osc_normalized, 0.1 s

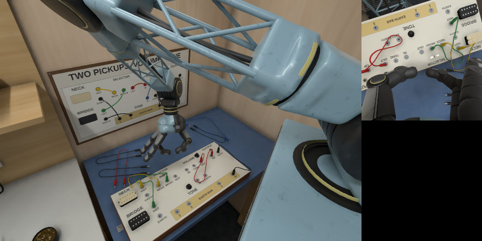R 521 -132 130, -23 25 -94, 68 73 3, 18, tips 0 -22 158, 30 116 164, 0 20 160, -30 125 157. Base. Camera 182 341 724, 44 -68 -59, -84 -55 2

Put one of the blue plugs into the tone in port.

[-0.015, -0.051, 0.000, -0.010, -0.007, 0.119, 0.76, 0.000, 0.000, 0.000, 0.000, 0.000, 0.000, 0.000, 0.000, 0.000, 0.000, 0.000, 0.000, 0.000, 0.000, 0.000]
